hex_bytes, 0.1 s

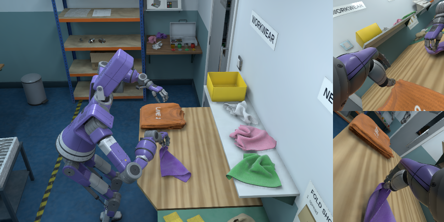R -5 1273 1488, 29 95 9, 33 -18 93, 0, tips 16 39 125, 22 54 126, 4 52 126, -12 47 121. L -27 1138 1819, 41 86 -29, -71 50 50, 41, tips 16 -19 125, 21 -74 126, 4 -75 125, -13 -75 121. Base. Camera 2141, 0 56 83, 100 -1 0

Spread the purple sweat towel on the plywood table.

85884F83E83C7E27F5FFF8008008008008008008008008008008008007FC80B7FA800800800936800800800800800800800800800800800800800800800
